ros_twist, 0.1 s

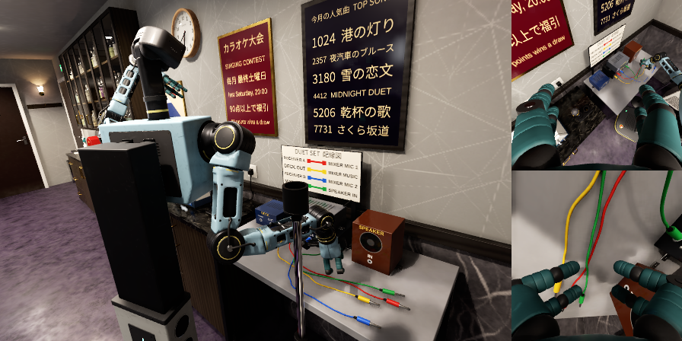R 261 -481 63, 27 -20 -94, 96 17 24, 38, tips 19 -27 111, 19 27 112, -19 27 112, -19 -28 112. L 467 267 696, 33 -68 -66, -90 -43 0, 112, tips 19 66 131, 19 -66 131, -19 -66 131, -19 66 131. Base. Camera -528 -589 651, 86 43 -28, 42 -90 -8

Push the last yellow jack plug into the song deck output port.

right_twist: {linear: {x: -0.098, y: -0.103, z: -0.034}, angular: {x: 0.49, y: 0.57, z: -0.54}}
right_gripper: {position: 0.038}
right_thumb: {thumb_x: 0.000, thumb_y: 0.000, thumb_z: 0.000}
right_index: {index_x: 0.000, index_y: 0.000, index_z: 0.000}
right_middle: {middle_x: 0.000, middle_y: 0.000, middle_z: 0.000}
right_ring: {ring_x: 0.000, ring_y: 0.000, ring_z: 0.000}
left_twist: {linear: {x: 0.000, y: 0.000, z: 0.000}, angular: {x: 0.00, y: 0.00, z: 0.00}}
left_gripper: {position: 0.112}
left_thumb: {thumb_x: 0.000, thumb_y: 0.000, thumb_z: 0.000}
left_index: {index_x: 0.000, index_y: 0.000, index_z: 0.000}
left_middle: {middle_x: 0.000, middle_y: 0.000, middle_z: 0.000}
left_ring: {ring_x: 0.000, ring_y: 0.000, ring_z: 0.000}
cmd_vel: {linear: {x: 0.000, y: 0.000}, angular: {z: 0.00}}
